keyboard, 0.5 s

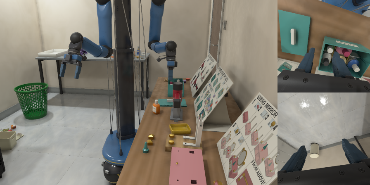R -407 324 1306, -18 90 -39, 92 2 -39, 94. L 225 426 1633, 1 100 -2, 9 2 100, 48. Base. Camera 1336, 0 31 95, 100 1 0

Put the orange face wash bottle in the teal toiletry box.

L> a41 r12 s103 k4 q9
